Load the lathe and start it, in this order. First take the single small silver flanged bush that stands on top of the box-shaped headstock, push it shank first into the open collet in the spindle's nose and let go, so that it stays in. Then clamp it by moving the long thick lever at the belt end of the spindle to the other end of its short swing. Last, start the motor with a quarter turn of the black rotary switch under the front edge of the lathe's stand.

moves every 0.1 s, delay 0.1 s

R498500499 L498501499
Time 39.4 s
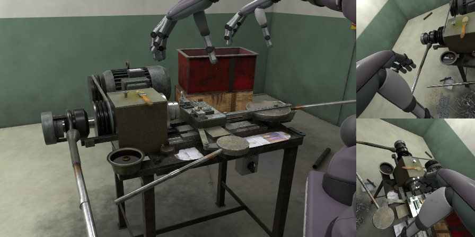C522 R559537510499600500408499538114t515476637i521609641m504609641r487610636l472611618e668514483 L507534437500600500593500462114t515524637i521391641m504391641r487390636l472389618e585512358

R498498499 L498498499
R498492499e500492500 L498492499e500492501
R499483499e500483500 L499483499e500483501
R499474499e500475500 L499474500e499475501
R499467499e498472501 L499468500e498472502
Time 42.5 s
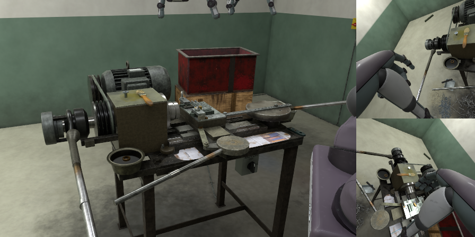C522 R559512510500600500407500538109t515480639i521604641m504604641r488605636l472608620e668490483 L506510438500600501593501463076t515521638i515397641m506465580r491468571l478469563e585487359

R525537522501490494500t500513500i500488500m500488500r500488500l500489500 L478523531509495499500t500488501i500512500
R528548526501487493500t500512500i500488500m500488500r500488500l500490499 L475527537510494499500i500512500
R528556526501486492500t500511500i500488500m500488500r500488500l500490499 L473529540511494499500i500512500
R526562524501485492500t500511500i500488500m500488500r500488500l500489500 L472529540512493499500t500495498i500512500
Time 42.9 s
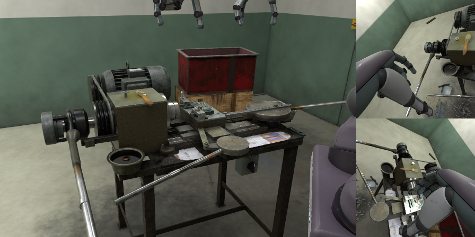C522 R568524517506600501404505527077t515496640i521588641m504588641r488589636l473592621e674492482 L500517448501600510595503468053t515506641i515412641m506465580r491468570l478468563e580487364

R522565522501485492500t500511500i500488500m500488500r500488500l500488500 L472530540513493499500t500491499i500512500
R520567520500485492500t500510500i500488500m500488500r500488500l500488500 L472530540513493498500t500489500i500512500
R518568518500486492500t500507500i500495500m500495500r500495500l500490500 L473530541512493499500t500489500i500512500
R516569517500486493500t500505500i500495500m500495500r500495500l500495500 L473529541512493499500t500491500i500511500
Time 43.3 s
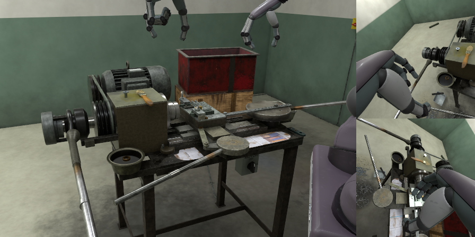C522 R576545525514599504402514511049t515509640i521573641m504573641r488574636l473577621e676493483 L491526462501597523597505476036t515497640i515428641m506465580r491468570l478468563e574489371

R515570514500486493500t500501500i500499500m500499500l500497500 L473529541512493499500t500493500i500505500
R515571513500487493500t501509499i500490498m500494499 L473529540513493499500t500494500i500504500
R515571511499487494500t500501500i500499500m500498500 L473530540513494499500t500493500
R516571510499487494500t500503500i500498500m500498500 L473530540512494499500t500492500
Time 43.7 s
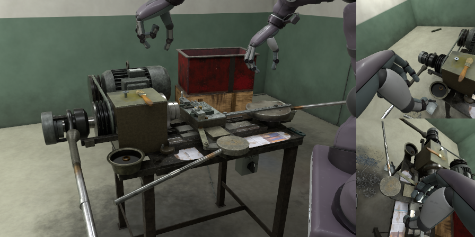C522 R581568530521598506402522496037t516516639i521566640m504569640r488570636l473573621e672492486 L483535476500593536599506484022t515487640i515436641m506465580r491468570l478468563e567491379

R516571508499487495500t499498500i500504501m500501500 L473530541512493499500t500495499i500508497m500500499r500500499l500500499
R517571506499488495500m500501500 L474530541512493499500t500499500i499500500m500500501r500499500l500500499
R517571504500488496500 L474531541512493499500t500492499i501508498m500500499r500500499
R518570502500488496500 L474530540512493499500t501478495i502518493m500500496r500499497l500499497
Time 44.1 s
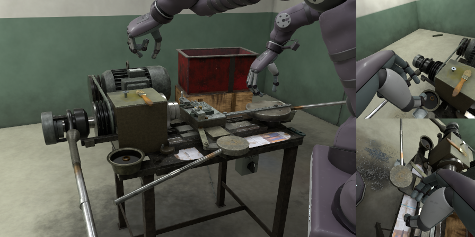C522 R587591533526596508405527482040t515515639i521569641m504569640r488570636l473573621e664491492 L474544490498588547599507492014t515481639i515440640m506465580r491468570l478468562e561496390

R518571500500487497500 L475531540512493499500t500499500i500497501m500500501r500500501l500500501
R519571498499487497500 L475531540512493499500m500500502
R518571497500487499500 L475532540512493499500
R517571495500488500500 L475532541512493499500e488527542
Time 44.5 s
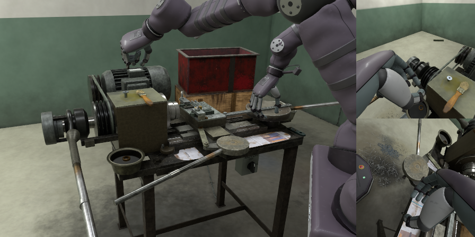C522 R593614533528595511410530468040t515515639i521569641m504569640r488570636l473573621e649490498 L466554504495581558600506500010t515477639i515439640m507465580r491468570l478468563e556502402

R516571494501488501500 L475533540512493499500
R515570492502488502500 L477533539512494499500
R512568491503488504500 L479533537511494499500
R510565490503489505500 L481533534511494500500
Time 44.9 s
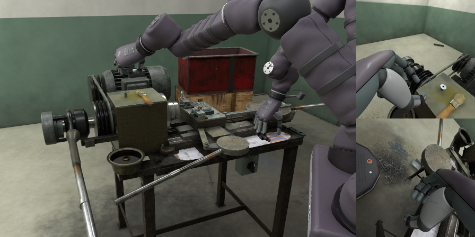C522 R598637532526595516415530457040t515515639i521569641m504569640r488570636l473573621e629496509 L458564517492573567600504508013t515479639i515437641m507465580r491468571l478468563e552512416

R506558490504490506500 L485531530509495500500
R504552491504491507500 L488529525508496500500
R501547492505492507500 L490526522507496500500
R500543493505494508500 L492525517506496500500
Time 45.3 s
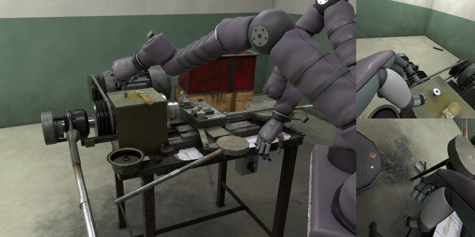C522 R600656530518596522418527449040t515515639i521569641m504569640r488570636l473573621e628509527 L452574528488567574599502514013t515479639i515437641m507465580r491468571l478468563e553522428

R498539494506495508500 L495522515505497500500
R498536496506496508500 L497520511504498500500
R497534497507496508500 L498518509503498500500
R495540498510496510500e561572534 L498518508503498500500
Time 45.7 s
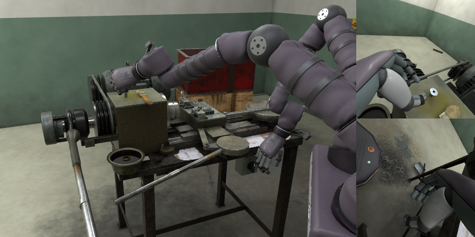C522 R599669528510595529420525446040t515515639i521569641m504569640r488570636l473573621e642526541 L450581533486563577599501517013t515479639i515437641m507465580r491468571l478468563e555530436

R491548500514497513500e564587530 L498518508503499500500
R488550503517498516500e562595522 L498517506
R485546506519499517500e557594511 L499512505502499500500
R485538509521501518500e554590500 L500507502
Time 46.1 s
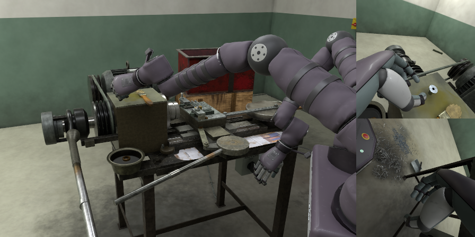C522 R596684529496591542419522446040t515515639i521569641m504569640r488570636l473573621e660554550 L450587536485561578598500518013t515479639i515437641m507465580r491468571l478468563e557536441

R488532511521502517500e552581491
R491526512522502516500e543572486 L500501499
R493520513522502516500e541565480
R496514513522502515500e542559474
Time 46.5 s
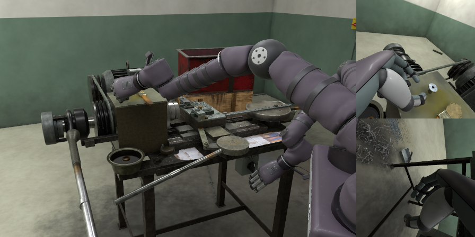C522 R591693535482577561414518452040t515515639i521569641m504569640r488570636l473573621e675578547 L450588537485560578598500519013t515479639i515437641m507465580r491468571l478468563e557537442

R498510513522502515500e539554471
R500504513521502515500e531545472
R501500512521502516500e530539471
R503495512521501516500
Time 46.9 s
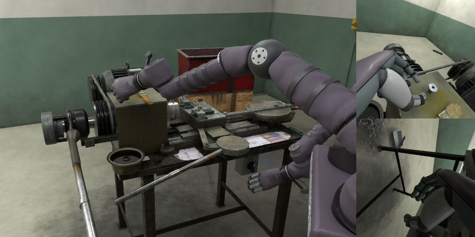C522 R590695541472557578410513459040t515515639i521569641m504569640r488570636l473573621e686593538 L450588536485560578598500519013t515479639i515437641m507465580r491468571l478468563e557537442

R504492512520501517500e526531470
R505489511518500515500e515521480
R504488508515500514500e508515487
R503489506512499511500
